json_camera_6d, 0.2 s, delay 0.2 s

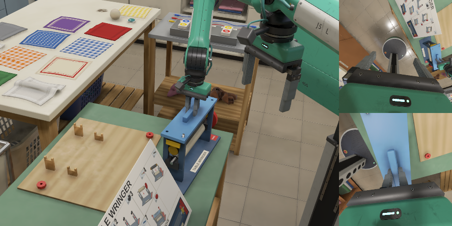R 79 -6 1418, -5 83 55, -89 -28 34, 18. L 199 -45 820, -4 83 55, -48 -50 72, 110. Base. Camera 999, 4 -83 -55
{"right": {"position": [0.079, -0.006, 1.418], "rotation": [-0.443, 0.479, -0.758, -0.895, -0.284, 0.344], "gripper": 0.018}, "left": {"position": [0.199, -0.045, 0.820], "rotation": [-0.875, 0.238, -0.422, -0.483, -0.500, 0.719], "gripper": 0.110}, "base": [0.000, 0.000, 0.000]}

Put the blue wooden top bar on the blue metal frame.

{"right": {"position": [0.080, -0.001, 1.421], "rotation": [-0.443, 0.478, -0.758, -0.895, -0.284, 0.344], "gripper": 0.001}, "left": {"position": [0.199, -0.045, 0.820], "rotation": [-0.875, 0.237, -0.423, -0.483, -0.501, 0.718], "gripper": 0.110}, "base": [0.000, 0.000, 0.000]}
